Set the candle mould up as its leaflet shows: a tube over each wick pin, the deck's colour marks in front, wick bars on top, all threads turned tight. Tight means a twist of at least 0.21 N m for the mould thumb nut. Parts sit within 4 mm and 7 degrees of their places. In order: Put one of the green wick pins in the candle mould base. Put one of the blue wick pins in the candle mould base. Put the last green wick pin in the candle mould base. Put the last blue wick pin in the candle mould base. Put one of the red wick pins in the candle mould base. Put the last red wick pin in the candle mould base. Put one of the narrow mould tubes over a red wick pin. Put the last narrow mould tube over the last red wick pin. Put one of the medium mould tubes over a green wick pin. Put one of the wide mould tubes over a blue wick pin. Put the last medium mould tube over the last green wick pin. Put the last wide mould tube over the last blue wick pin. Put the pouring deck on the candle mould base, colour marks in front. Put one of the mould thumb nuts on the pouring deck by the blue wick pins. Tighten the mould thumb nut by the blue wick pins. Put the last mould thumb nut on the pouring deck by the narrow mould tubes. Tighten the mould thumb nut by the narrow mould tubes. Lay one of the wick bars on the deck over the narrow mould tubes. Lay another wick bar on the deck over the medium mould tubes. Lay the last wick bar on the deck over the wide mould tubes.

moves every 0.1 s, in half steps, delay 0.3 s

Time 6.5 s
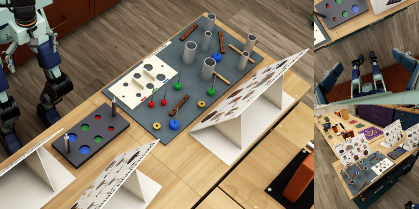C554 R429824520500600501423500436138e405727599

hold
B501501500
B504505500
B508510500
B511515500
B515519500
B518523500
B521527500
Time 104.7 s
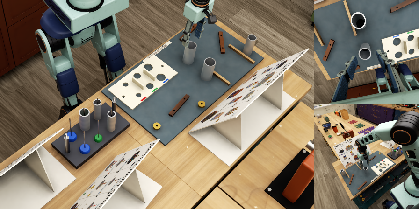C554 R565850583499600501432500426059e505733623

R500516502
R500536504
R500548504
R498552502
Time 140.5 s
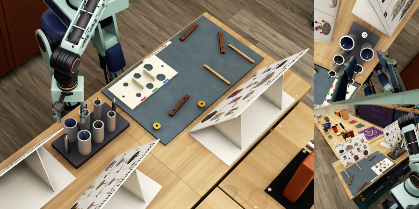C554 R464847487501600500400501493077e491749565

R568478578502474500500e514456578
R570492580502474500500
R570498580502472500500
R572508578502472500500
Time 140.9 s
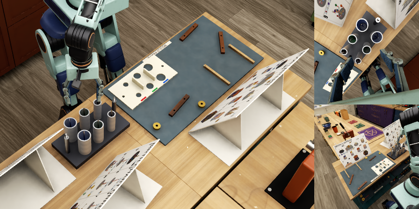C554 R476837501501600500403501477083e493737582

R570518576502474500500
R566532574502476500500
R562544572502478500500
R562552570500478500500
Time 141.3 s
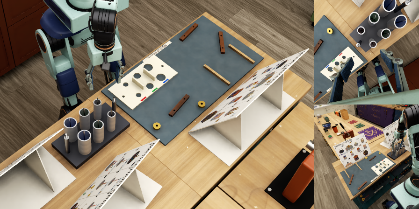C554 R492839519500600500410500457083e491730597

R560552568500476500500e513498524
R562554570502476500500
R562552568502478500500
R558550566500478498500
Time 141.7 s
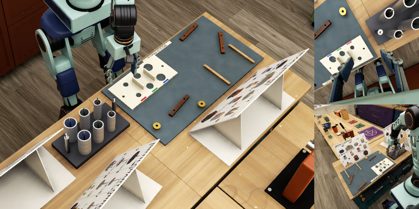C554 R505850534500600500419500442083e491728604

R552546562500480498500
R541536549500484500500
R531526535502488500500
R515512518
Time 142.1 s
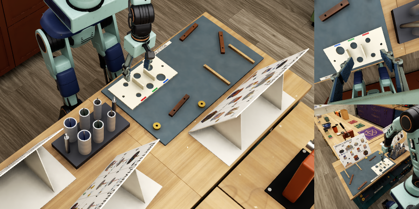C554 R517861548500600500429500429083e496730607

hold
R500498500500500498500
hold
R500504500
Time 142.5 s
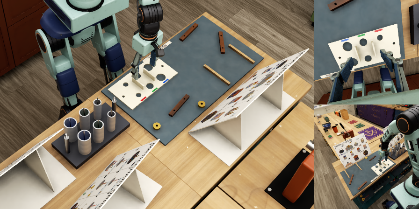C554 R521864553499600501433500426083e498730607

R502524500
R502546502
R502554502
R500550502e535524479
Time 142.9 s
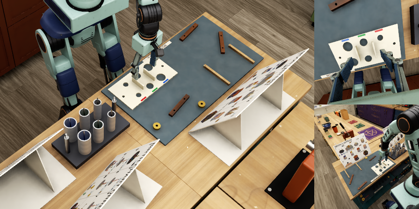C554 R521866553500600501433500426083e499731607

R500534500
R500520500
R500508500
hold
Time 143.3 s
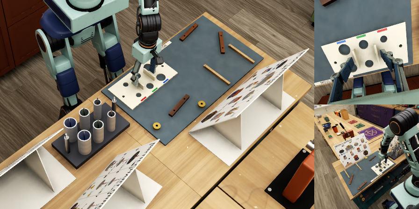C554 R522876553500600501433500426083e506736602

hold
R500500500500500500475
hold
hold
hold
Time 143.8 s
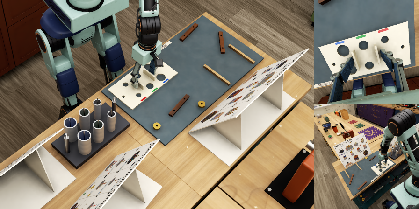C554 R522877553500600501433500426083e507736601

hold
hold
R500496500
R500478500
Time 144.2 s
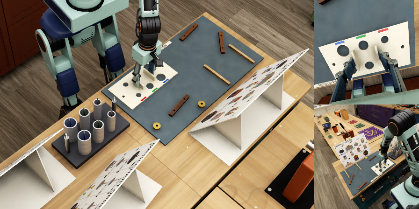C554 R522877553500600501433500426067e507736601

R500456500
R500450500
R500456500
R500474500
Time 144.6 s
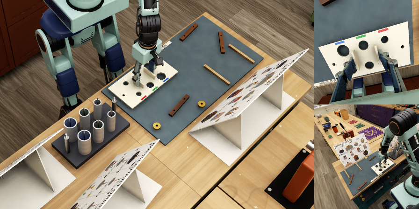C554 R522873553500600501433500426067e504734604

R500492500
hold
hold
R496486496500508500500
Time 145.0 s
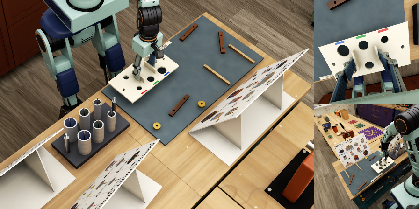C554 R522867553500600501433500426067e500731607

R492470490500516500500
R486456484500524500500
R483448477500530500500
R481448477500534500500
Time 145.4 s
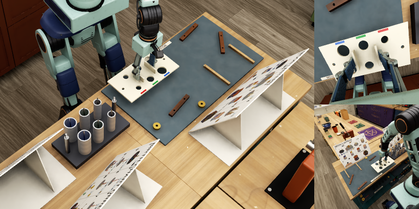C554 R521864552500600501429500430067e498730608

R481450477500536500500
R481458475500538500500
R481466475500536500500
R483474475500536500500
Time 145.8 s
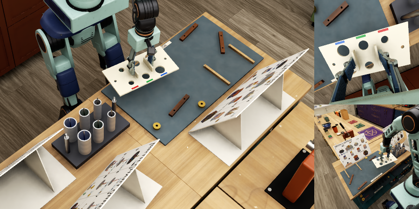C554 R517853547500600501413501450067e492728610

R483478477500536500500e506502502
R481480475498536500500
R481484475500536502500
R481486475500534502500
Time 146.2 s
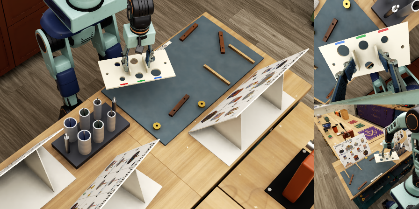C554 R513847542501600501403501476067e491727610

R481488475500536500500
R481486477498536500500
R481486477498534500500
R481488477500534500500
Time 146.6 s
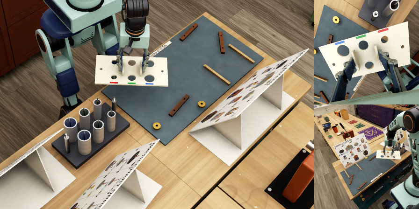C554 R509843537500600501400500504067e493728609

R481490475500536500500
R481490475500536500500
R481490475500536500500
R481490475498536500500
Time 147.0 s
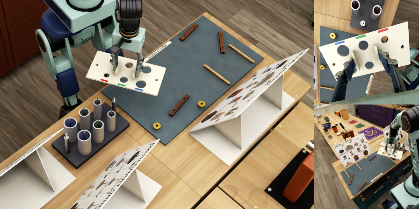C554 R505841532500600500405500531067e495729608

R481490475498536502500e522514491
R481492477500536500500e524516487
R481494477500534500500
R479496475500536500500
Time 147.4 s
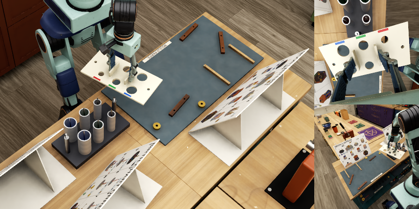C554 R500839526500600500417500556067e499731605

R481496477500536500500
R483496475498536500500
R481496475500536500500
R481498475500536500500
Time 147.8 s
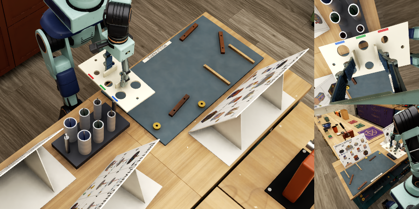C554 R496838521500600500435500576067e503734601

R481500475500536500500
R481498477498536500500
R481498477498534500500
R481500477500536500500
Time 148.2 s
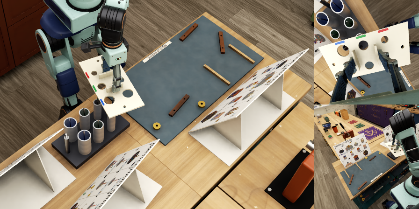C554 R492838516500600501459499591067e507738596

R481500475500536500500
R481500477500534500500e517524472
R481500477500536500500e517524472
R481500475500536502500
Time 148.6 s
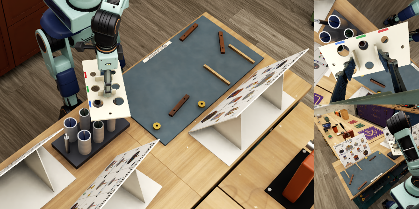C554 R488838511500600500485500599067e509742591

R481500475500536500500
R481502477498536500500
R481504477498536500500
R481504477500536500500
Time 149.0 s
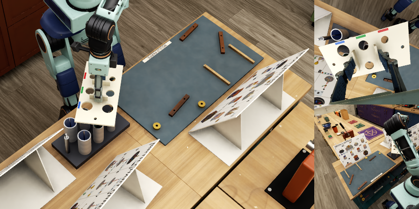C554 R484838505500600501513499599067e512747585

R481506475500536500500
R481508477500536500500
R481508477500534500500
R481508477498532500500
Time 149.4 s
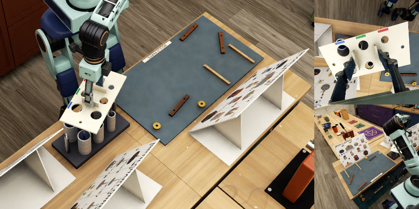C554 R480839500500600501540499592067e512751579

R485508480498530500500
R488506486500524500500e503520480
R492504490500514500500
R494502496500508500500
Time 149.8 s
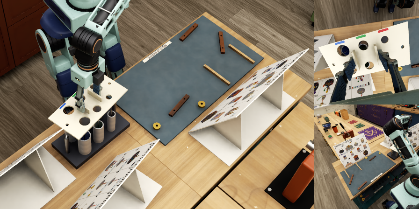C554 R476841495500600501562500579067e512755573

hold
hold
hold
R514504488
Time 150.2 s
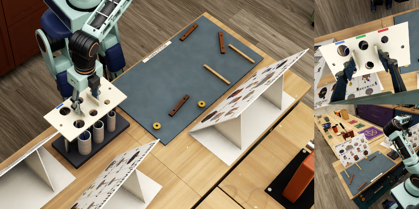C554 R475841494500600501568499574067e512757571

R527510477
R525520479
R512526490498500500500
R502524498
R500520500
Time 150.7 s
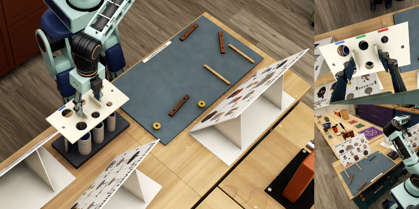C554 R478843491500600501568499574067e513760569

R500518498
R502520500
R500516502
R500516502
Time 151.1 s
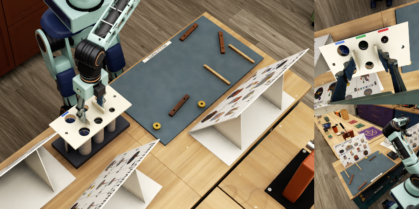C554 R479848490500600500568500574067e514762568

R500514502
hold
hold
R500508500
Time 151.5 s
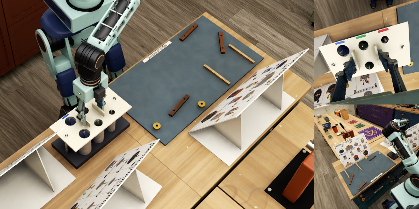C554 R479850490500600500568500574067e514762568

R498502500
hold
R496502500
R498504500
R498504500
R502506500
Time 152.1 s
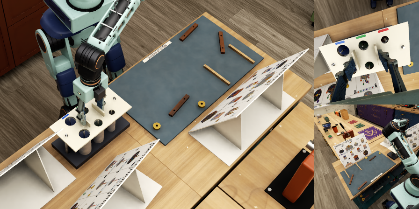C554 R479851490500600500567500574067e514762568

R502504500
R502502500
hold
hold
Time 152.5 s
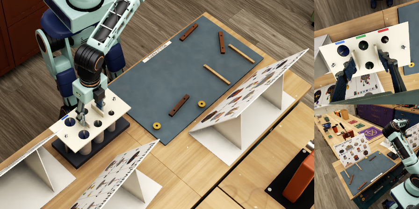C554 R479852490500600500568500574067e514763567

R500500500
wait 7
R500500500500500500510
hold
hold
hold
R500494500
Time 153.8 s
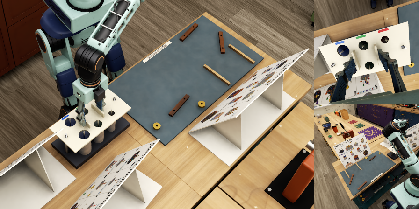C554 R479852490500600500568500574072e514763567

R500476500
R504456500500496500500
R512444502500484500500
R520448505500474500465
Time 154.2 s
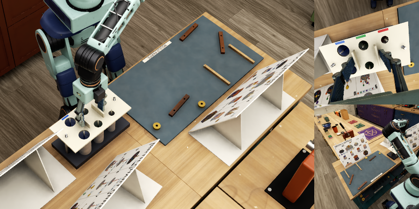C554 R479851490500600500568500574077e514762568

R524462505500468500500
R526480505502464500500
R528490505502462500500
R528494505500462500500
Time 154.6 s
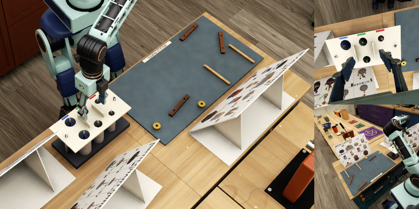C554 R482840491500600500557500582070e512756572

R528496505500464500500e504494512
R528498507500462500500e506494512
R528500505500462500500e502492512
R526500505500464500500e500492510
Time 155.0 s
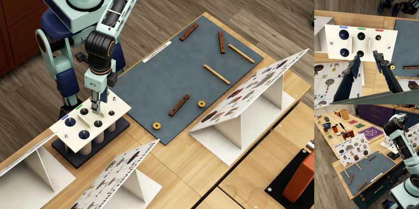C554 R487837492500600500531500595042e512754575

R526500505500464500500e500492510
R528502505500462498500e500492510
R528502507500462498500e498492508
R526502507500464500500
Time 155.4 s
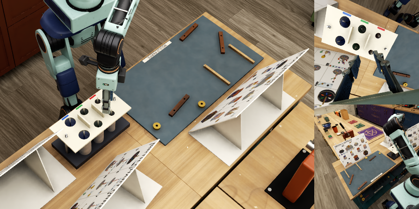C554 R493837493500600500503500600042e512752577

R526502505500464500500
R528504505500464500500
R528504505500464500500
R526504505500464500500
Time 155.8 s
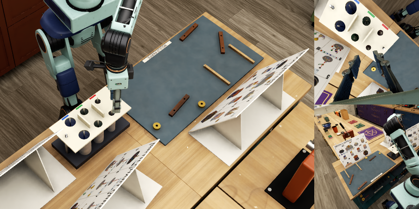C554 R499838494500600500475500597042e512751579

R526506505500462500500
R528506507500462500500
R528506507500462500500
R528506507500462500500
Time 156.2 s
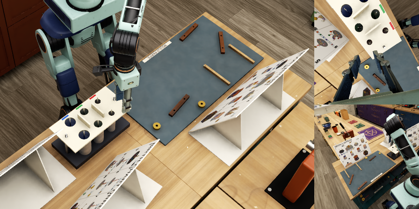C554 R505839495500600500449500586042e512749580

R528506505500462500500
R528506505500464498500
R526506505500464498500e504502500
R524506505500464500500
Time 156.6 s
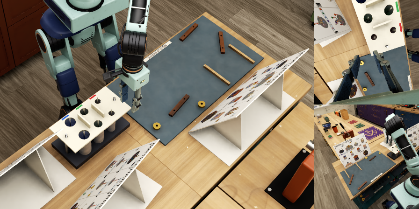C554 R511840497500600500426500568042e511748581

R528508507500464500500
R528506505500464500500
R526506505500464500500
R528508505500462500500
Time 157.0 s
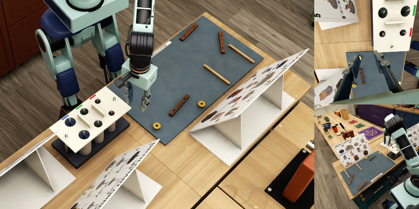C554 R517842498500600500410500544042e512749582

R526508505500462500500
R526510505500462500500
R528518507500464500500
R528530507502464500500
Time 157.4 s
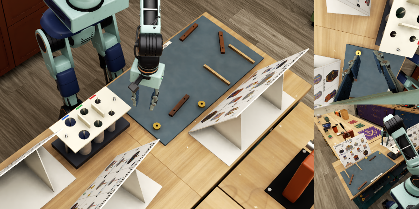C554 R523843499500600500402500517042e512749582

R528550507502462500500
R526568505500462500500
R524576505500466500500
R522576505500470498500e520530485
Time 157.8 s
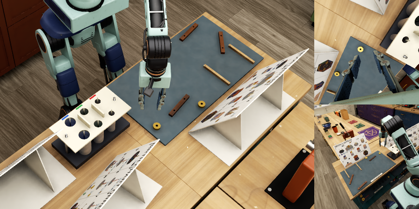C554 R529848500500600501401500489042e513751580

R518564505500476498500e516526488
R514544504498482500500
R506520502498490500500
R502504500
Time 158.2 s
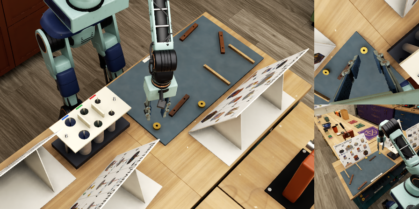C554 R534865501500600502406500465042e517757576

R500500500
hold
R500504500
R500520498
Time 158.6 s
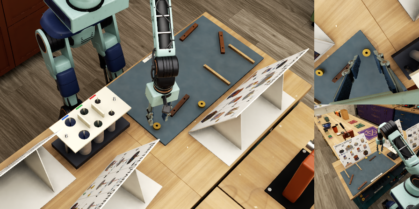C554 R535869502500600501409500459042e517758576

R500536498
R502542498500502500500
R500536500
R500524500
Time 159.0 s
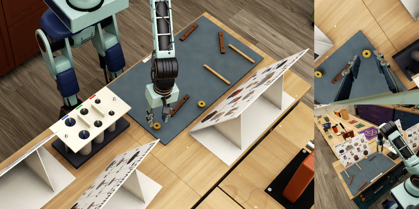C554 R535873501500600501409500459042e518760575

R500512500
R500504500
hold
R500500500500500500480
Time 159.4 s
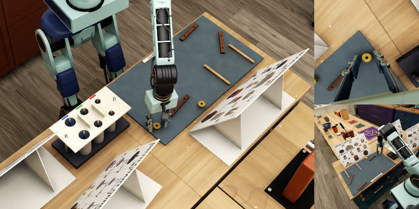C554 R535878501500600501409500460042e519763573

hold
hold
hold
hold
